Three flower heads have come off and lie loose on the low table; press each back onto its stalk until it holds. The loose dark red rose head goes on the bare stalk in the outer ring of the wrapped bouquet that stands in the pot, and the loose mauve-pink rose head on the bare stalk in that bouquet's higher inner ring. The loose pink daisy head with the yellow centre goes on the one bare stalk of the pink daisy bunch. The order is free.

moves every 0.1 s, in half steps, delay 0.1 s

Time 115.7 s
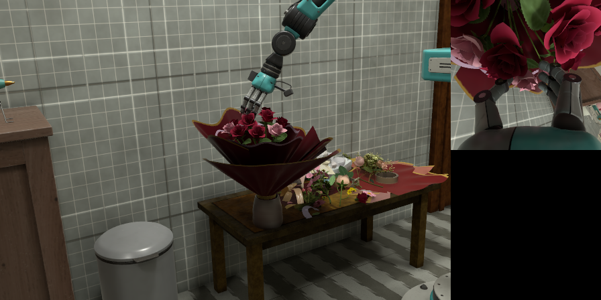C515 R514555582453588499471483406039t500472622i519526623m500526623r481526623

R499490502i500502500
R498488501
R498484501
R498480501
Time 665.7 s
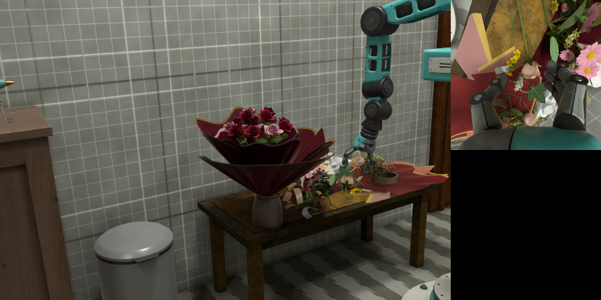C515 R612620633475596515413471539060t500462622i519537623m500537623r481537623

R491452445486514477500
R485458446486512477500
R481466451485512479500
R477472458488510484500
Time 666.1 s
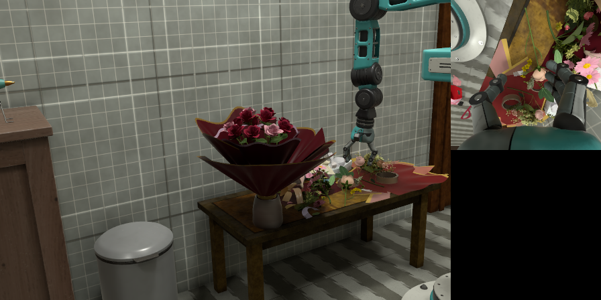C515 R611610621492599506414490549060t500462622i519537623m500537623r481537623

R476478468491508487500
R484488483494504492500
hold
hold
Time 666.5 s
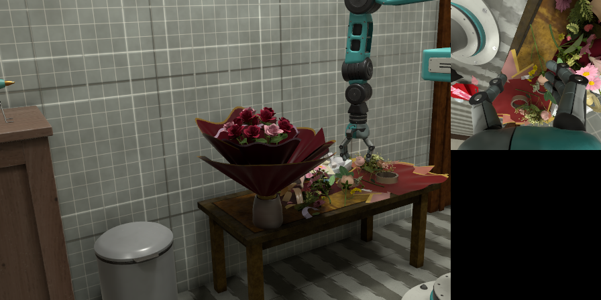C515 R607606615500600501416500554060t500462622i519537623m500537623r481537623

hold
hold
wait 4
R505454489500504500500t500501500i500498500m500499500r500499500
R509406476500508500500t500505500i500495500m500495500r500495500
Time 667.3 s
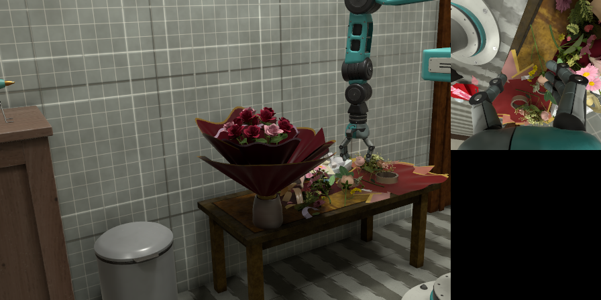C515 R607605615500600500416500554060t500462622i519537623m500537623r481537623

R506388471499518504500
R503390470498530506500t500505500i500495500m500495500r500495500
R498392470498538506500i500498500m500498500r500498500
R492396469496542507500t500511498i500494499m500495499r500494499
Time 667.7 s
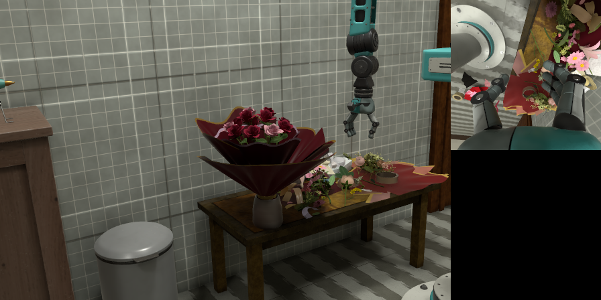C515 R608581608497600500427497568051t500466622i519532623m500532623r481532623

R485404466493546508500t500501500i500499500m500499500r500499500
R479412465493550508500
R471422464493554508500
R464432465491556508500t500498500
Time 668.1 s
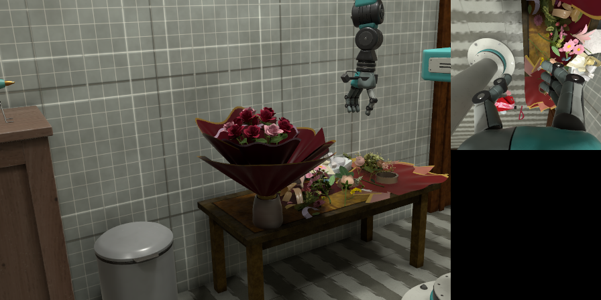C515 R605560601490599499457496590046t500469622i519530623m500531623r481530623

R459442463490558507500
R451450461489560509500
R445458461488560511500
R441464460486562511500
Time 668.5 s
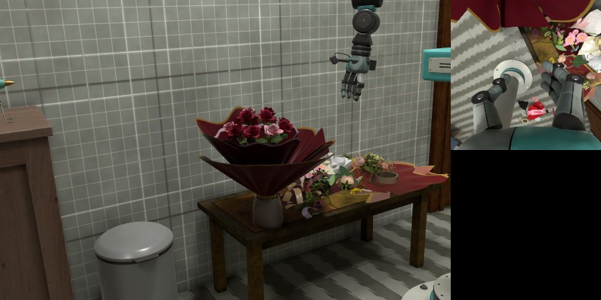C515 R595547592482598498500502600048t500468622i519530623m500531623r481531623

R435474458483564510500
R433482460483562510500
R430488463483562510500
R431492465481560509500
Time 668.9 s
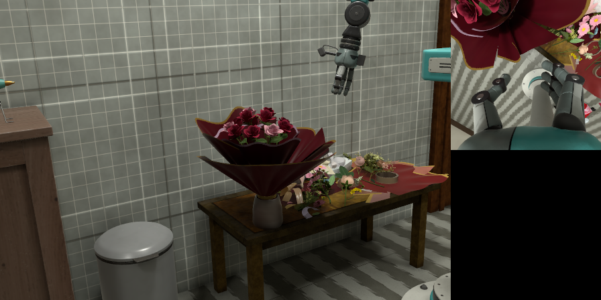C515 R580542583474596497546516588048t500468622i519531623m500531623r481531623

R433498466481558509500
R432502470479556508500
R435506473479552508500
R440510476479550506500
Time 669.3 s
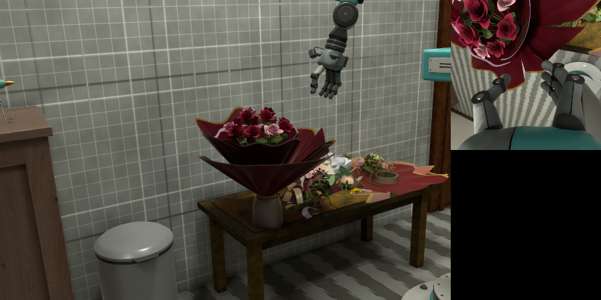C515 R565542576466594495577531556048t500468622i519531623m500531623r481531623

R445512482481548507500
R449516483481544507500
R456518487482538505500
R460522488484532506500
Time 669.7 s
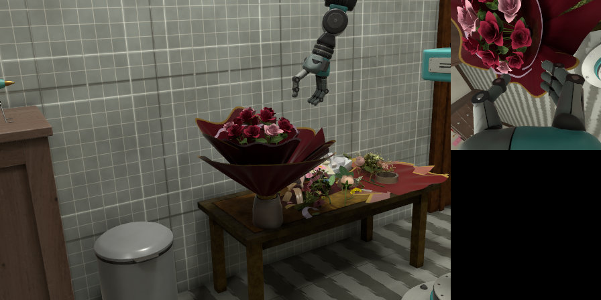C515 R553545571460591494589540522048t500468622i519531623m500531623r481531623

R465524492488524505500
R473524494493516502500
R478526496496508501500
R482524497
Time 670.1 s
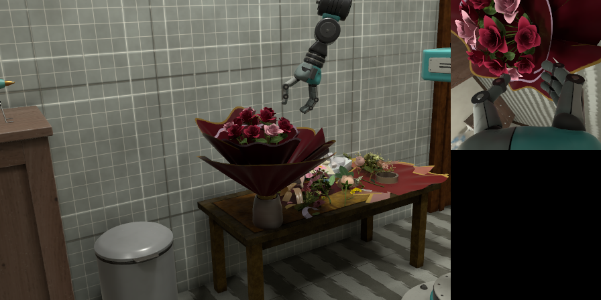C515 R546550569457590494590543504048t500468622i519531623m500531623r481531623

R490514497
R498504499
hold
hold
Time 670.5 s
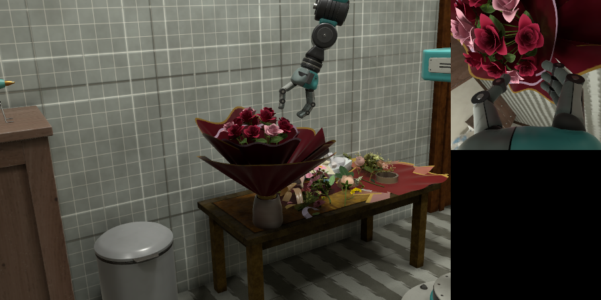C515 R544553569457590494590543503048t500468622i519531623m500531623r481531623

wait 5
R489514503
R480526505
R483530501
R490528497
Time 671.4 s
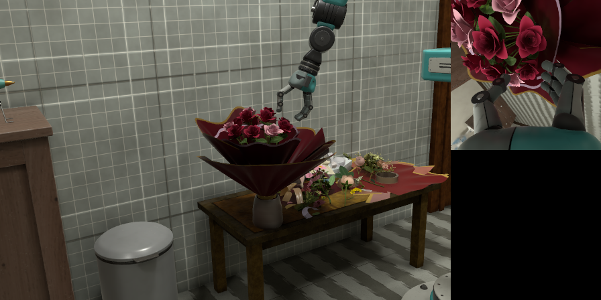C515 R542555570457590494590543503048t500468622i519531623m500531623r481531623

R493526494
R493522496
R495518496
R495516496
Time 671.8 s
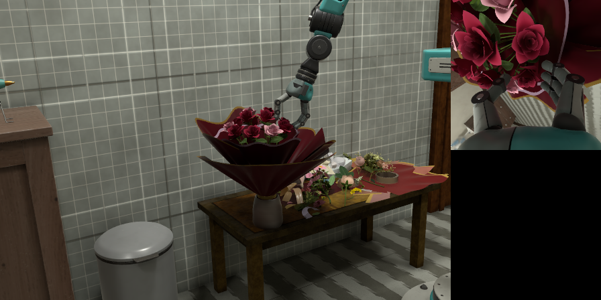C515 R540561569457590494590543503048t500468622i519531623m500531623r481531623

R495514496
R497510497
R498506499
R500502500
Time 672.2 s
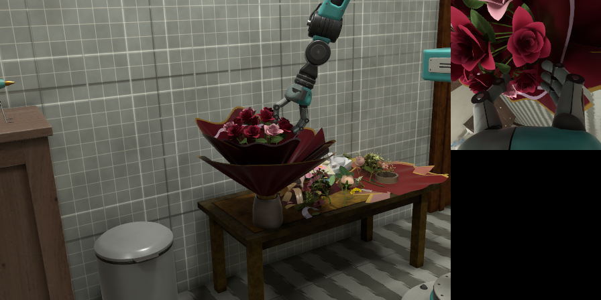C515 R539564568457590494590543503048t500468622i519531623m500531623r481531623

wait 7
Rt500501500i500499500m500498500r500499500
Rt500505500i500495500m500495500r500495500
hold
Rt500505500i500495500m500495500r500495500
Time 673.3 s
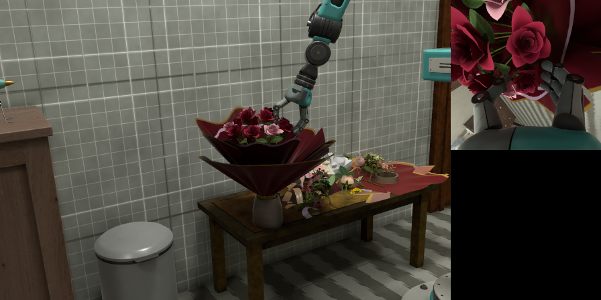C515 R539564568457590494590543503046t500469622i519530623m500530623r481530623

Rt500501500i500499500m500499500r500499500
Rt500504499i500499500m500498499r500499500
Rt500504499
Ri500499500m500498500r500498500
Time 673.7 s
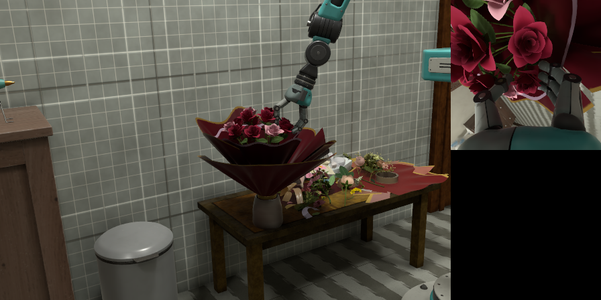C515 R539564568457590494590543503039t500472622i519526623m500526623r481526623

Rm500498500
Ri500499500
Ri500499500m500497500
hold
Rt500503500i500499500
hold
Ri500499500r500499500
Rm500497499
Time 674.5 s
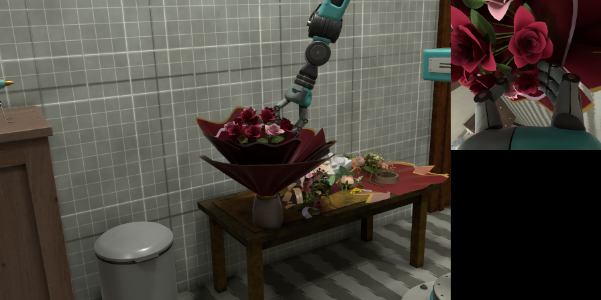C515 R539564568457590494590543503037t500474621i519524623m500525623r481524623

Rt500503500i500499500
Rr500499500
Rt500504500i500499500
Rm500497500r500499500
hold
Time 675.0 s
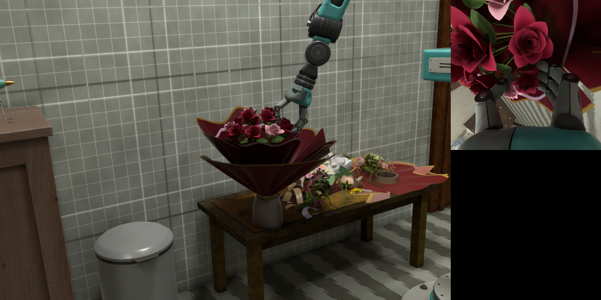C515 R539564568457590494590543503035t500475622i519523623m500525623r481523623

Ri500499500r500498500
hold
R500500500t500502500r500499500
R500498500t500501500
Ri500501500
R500498500m500498500
hold
R501498498
R502498499r500500499
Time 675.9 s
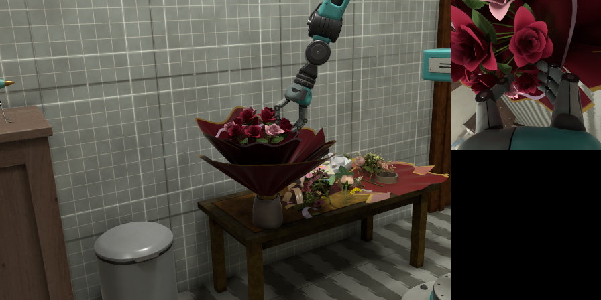C515 R539564568457590494590543503035t500474622i519523623m500525624r481523623

hold
Rt500501499
hold
hold
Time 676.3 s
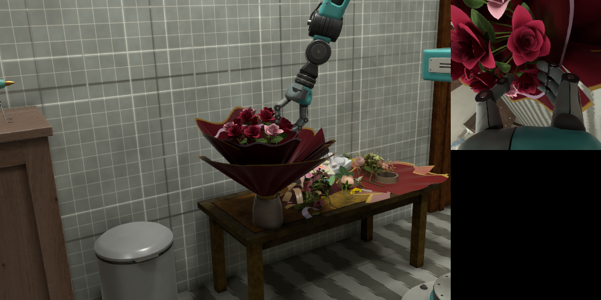C515 R539564568457590494590543503035t500474622i519523623m500525624r481523623

hold
hold
Rt500502500i500499500m500497499
Rt500503500r500499500
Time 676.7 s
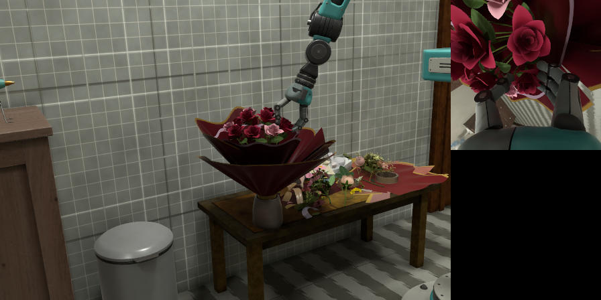C515 R539564568457590494590543503035t500474621i519523623m500524624r481523622

hold
R500498500
R500494500
R502490499t500501500m500498500
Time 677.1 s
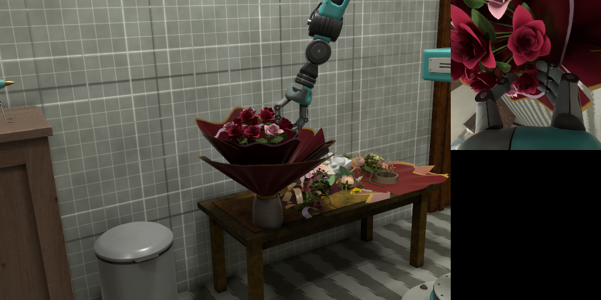C515 R539563568457590494590543503034t500475622i519523623m500524623r481523622

R502488499i500501500
R502488499r500500501
R502490499
R500494500
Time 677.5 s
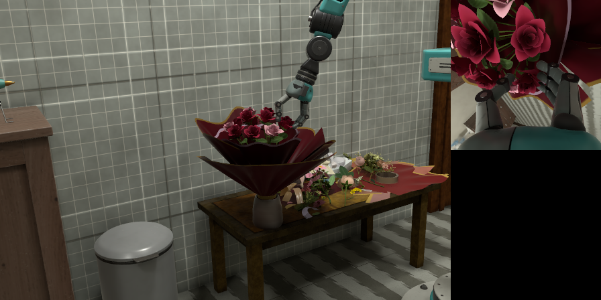C515 R540561568457590494590543503034t500475622i519523623m500524623r481523623

R500496500t500501500
Rm500499500
Rt500501500
Rt500501500
hold
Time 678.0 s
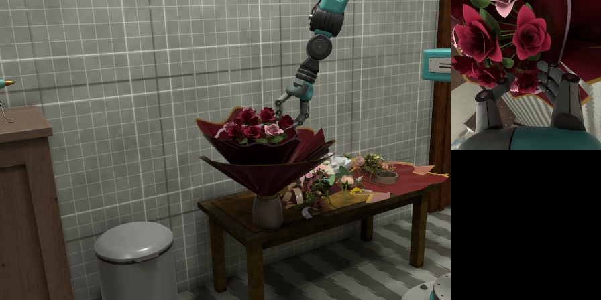C515 R540560568457590494590543503035t500475622i519523623m500524624r481523623

Rt500500499
hold
hold
hold
R499504498t500501500m500498499
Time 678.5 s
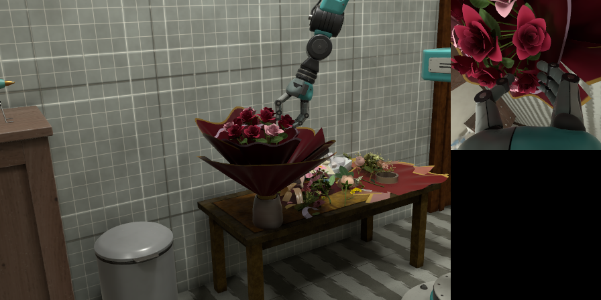C515 R540560568457590494590543503035t500474621i519523623m500524624r481523623

R497508497
R496510499t500502500i500499500m500497499
R498510501
R499508502m500498500
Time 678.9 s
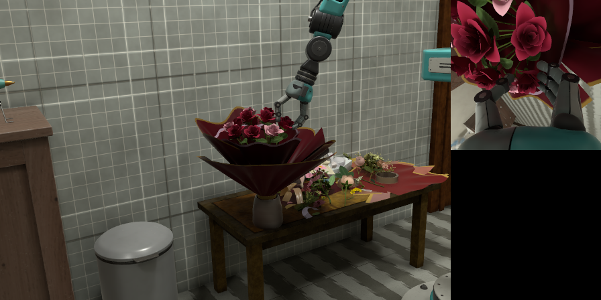C515 R539562567457590494590543503034t500474621i519523623m500524623r481523623

R499504502
hold
R500502500t500501500i500501500
hold
